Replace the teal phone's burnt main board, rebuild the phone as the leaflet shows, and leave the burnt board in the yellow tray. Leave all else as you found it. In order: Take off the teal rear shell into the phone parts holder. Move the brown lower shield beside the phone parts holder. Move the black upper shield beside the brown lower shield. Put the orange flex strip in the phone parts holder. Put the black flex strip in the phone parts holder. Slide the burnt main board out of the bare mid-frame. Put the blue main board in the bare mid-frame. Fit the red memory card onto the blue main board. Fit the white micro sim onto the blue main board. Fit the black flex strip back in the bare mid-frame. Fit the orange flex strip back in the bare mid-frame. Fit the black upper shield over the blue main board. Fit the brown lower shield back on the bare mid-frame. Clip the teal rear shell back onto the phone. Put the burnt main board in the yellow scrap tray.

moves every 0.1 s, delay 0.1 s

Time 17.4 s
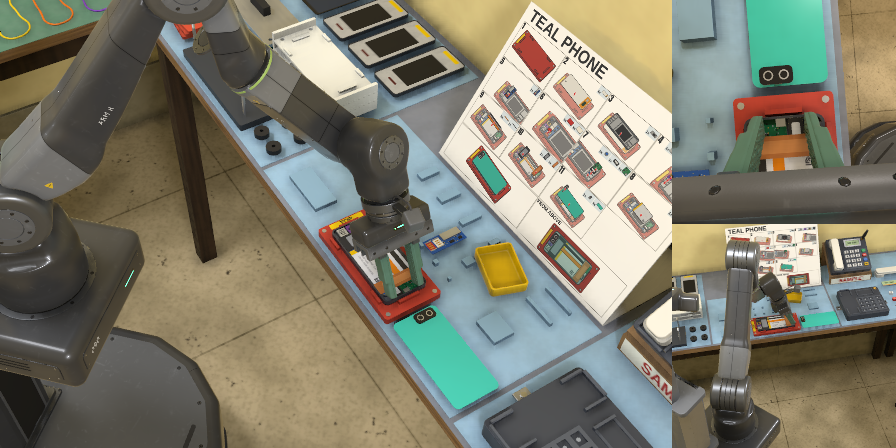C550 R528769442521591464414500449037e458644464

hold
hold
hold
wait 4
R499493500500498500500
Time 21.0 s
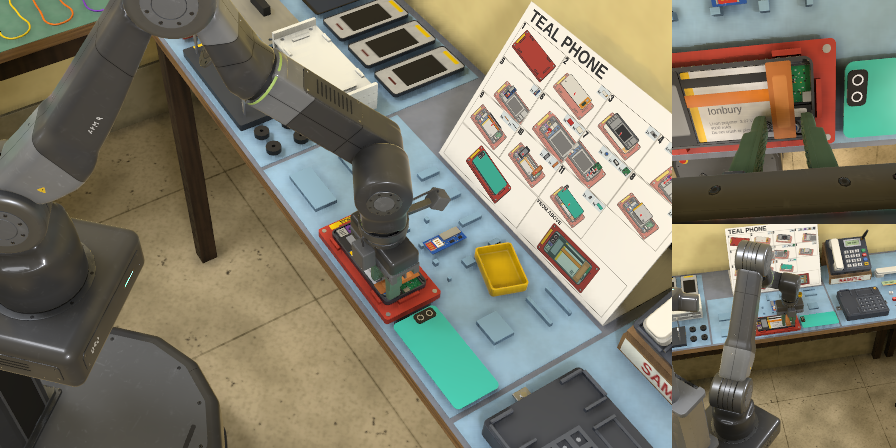C550 R521769444506600504550500414031e456642455

hold
R499501500500500500497
hold
R500501499500500500497
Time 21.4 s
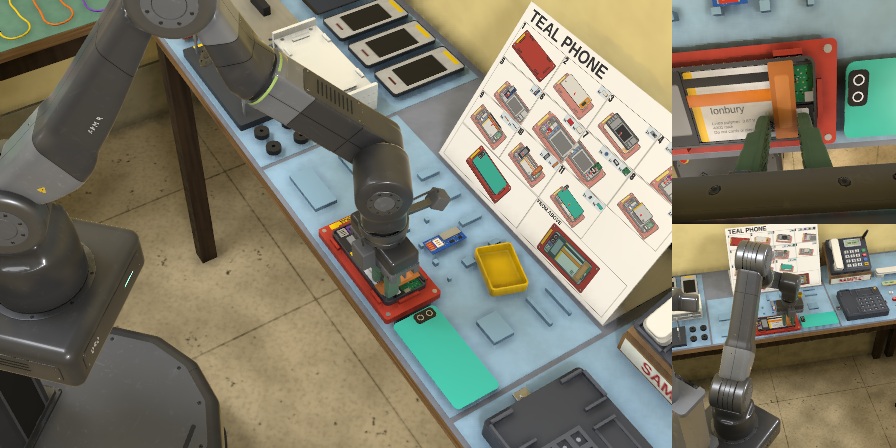C550 R521769444506600504551500414025e457642455

hold
R499501499500500499497
hold
R499501500500500500497
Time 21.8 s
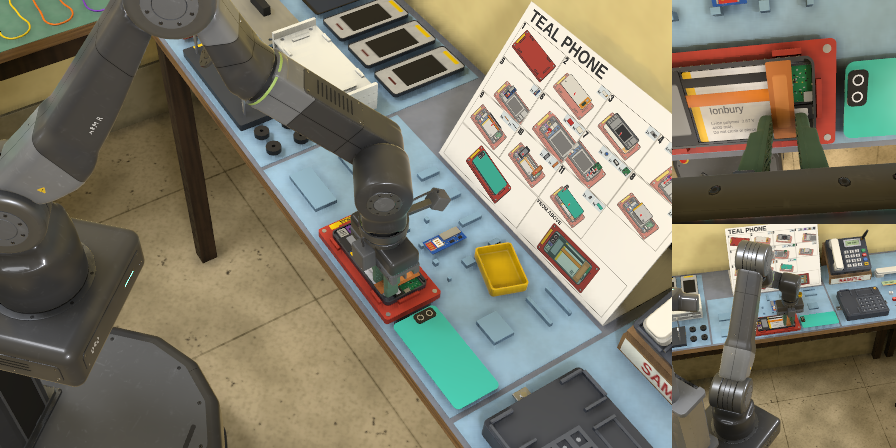C550 R521769444506600504551500414021e456642455

hold
R499501500500500500497
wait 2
R500497500
R499492501
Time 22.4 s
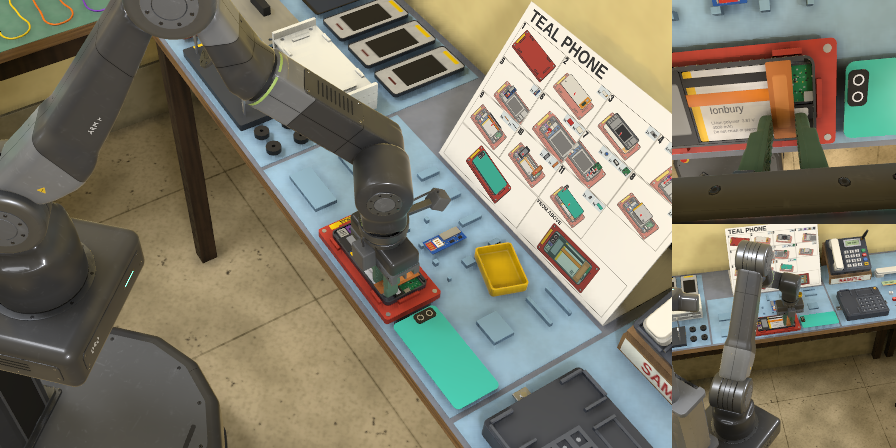C550 R521769444506600504551501414020e456642455

R497489510
R494489522
R493491536
R491493546
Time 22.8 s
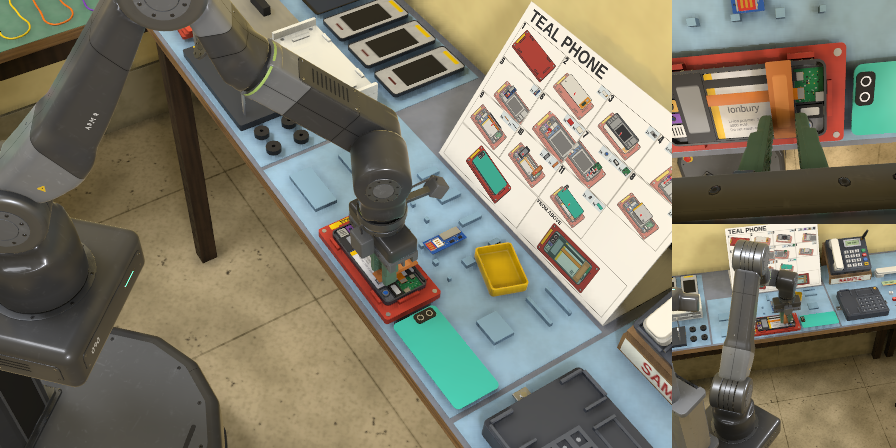C550 R520766449506600504551501414020e454640457

R490496550
R489498551
R490499550
R490500548
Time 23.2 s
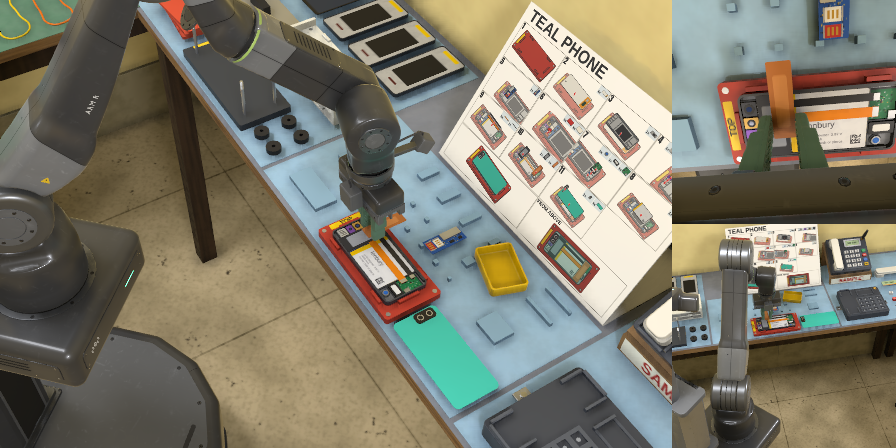C550 R516764470506600504551500414020e449638467

R491504545
R491508542
R492512537
R493513531
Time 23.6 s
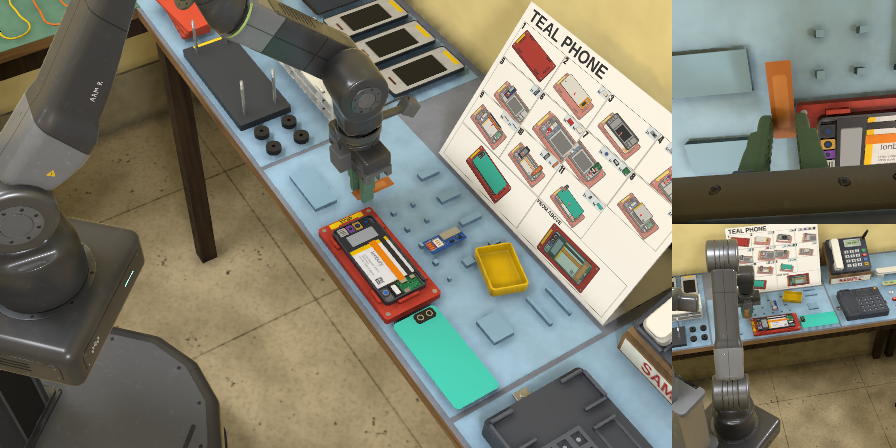C550 R512767492506600503551500414020e448640480

R496513518
R498512507500500500507
hold
R498502500
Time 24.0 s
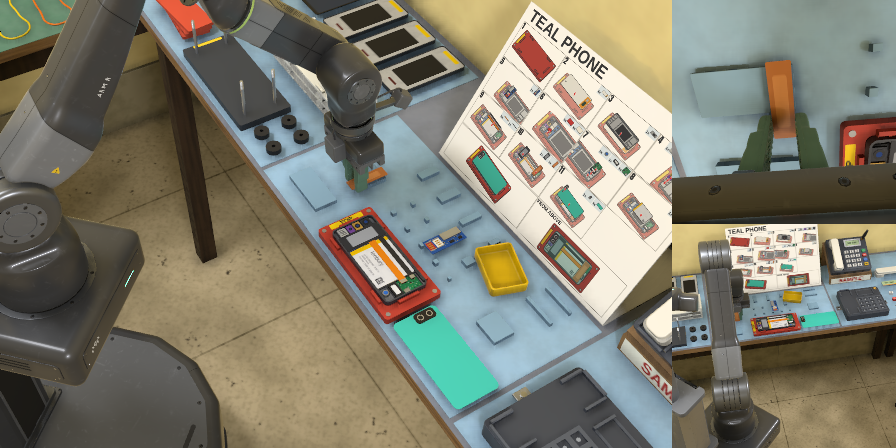C550 R511772499506600503550500414020e449643484

hold
R499499499
hold
hold
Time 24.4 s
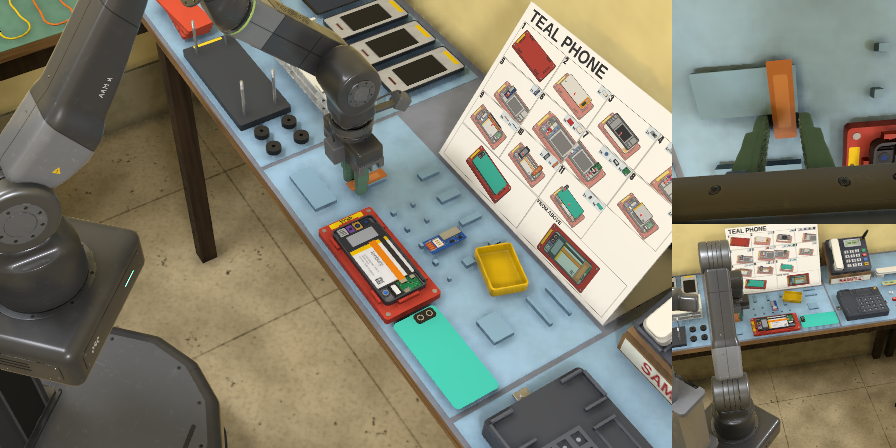C550 R511773500506600503551500414027e449643484

hold
R499493499
R499487496
R498483485
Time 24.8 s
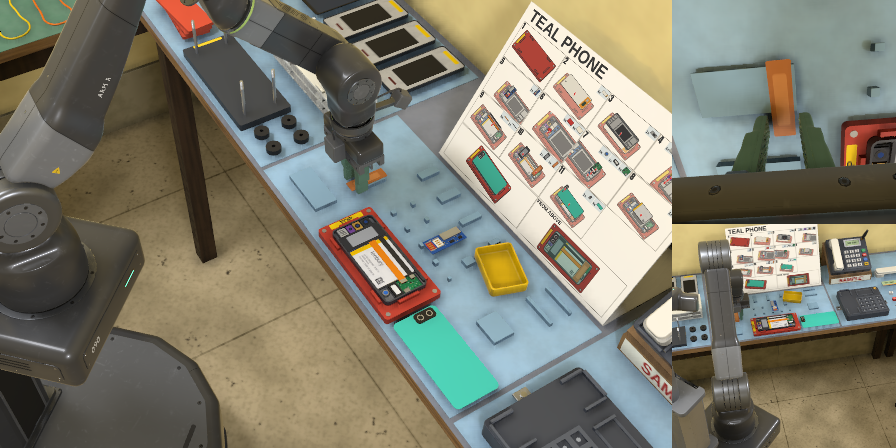C550 R511771499506600503551500414027e449642484

R497483475500500501504
R496487466499500502500
R496492461498500502506
R496496459498500502500
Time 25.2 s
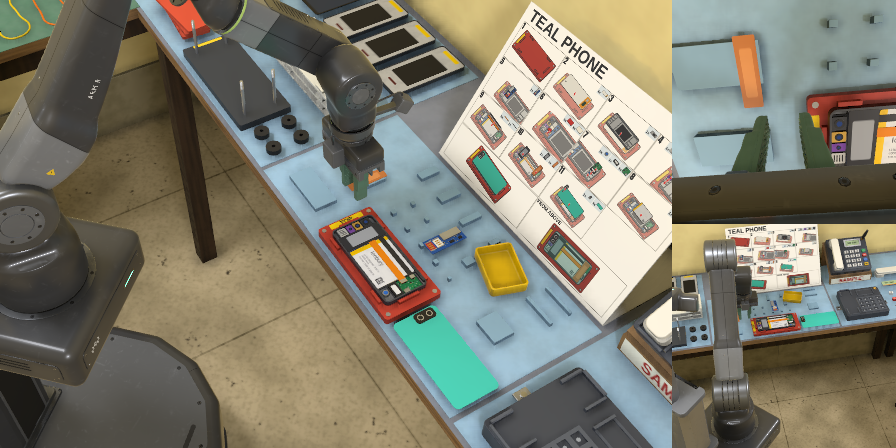C550 R510765488504600503551500414027e446638477

R496498461499500502504
R496501464499500502500
R496503468
R497503476499500501500
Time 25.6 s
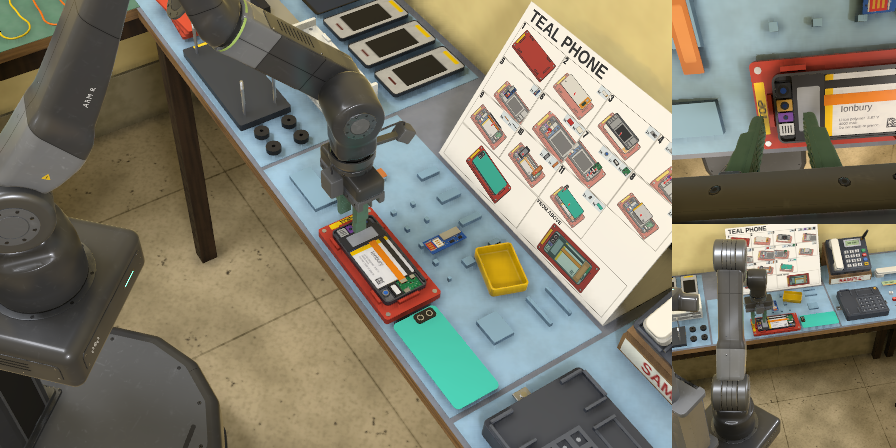C550 R508765470501600501551501414035e447636468

R497502484
R498501492
hold
hold
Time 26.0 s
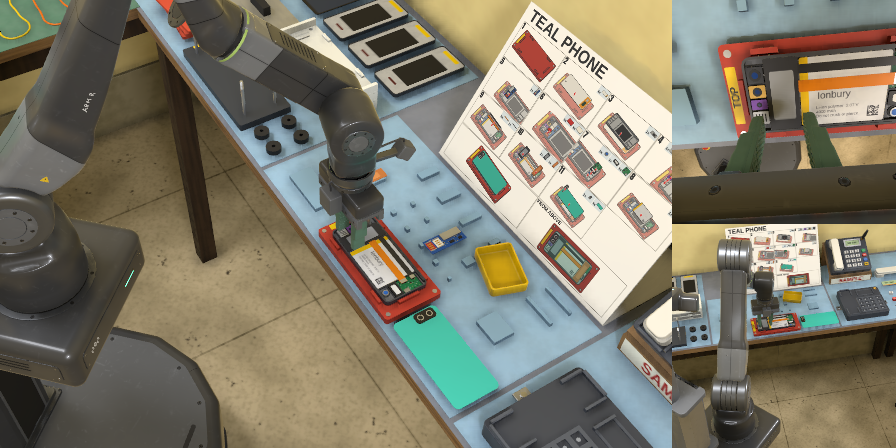C550 R508766466500600501551500414035e447637466

hold
R499504499
R499508499
R499509499
R499507500
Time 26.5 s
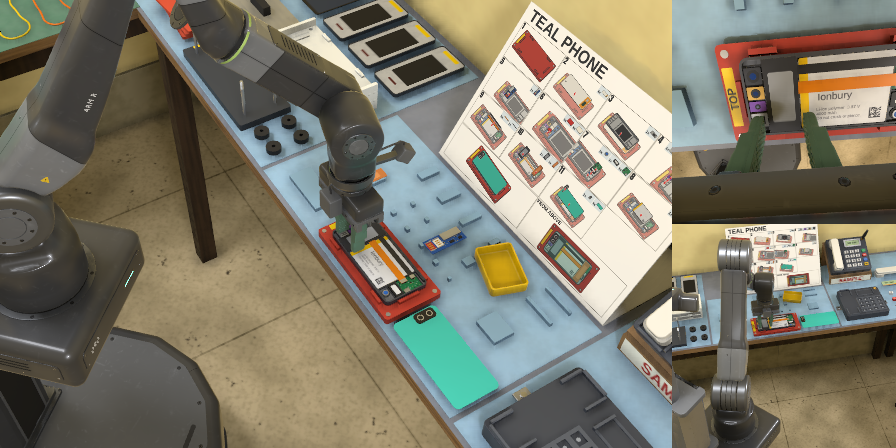C550 R508768465500600500551500414035e449637467

hold
hold
R499501500500500500465
hold
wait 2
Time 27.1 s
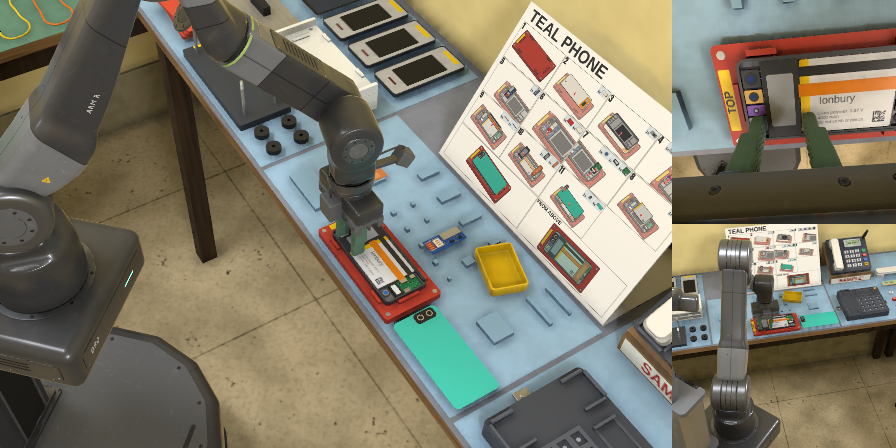C550 R508770465500600500551500414035e450638467

hold
hold
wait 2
R500501497
R502500495
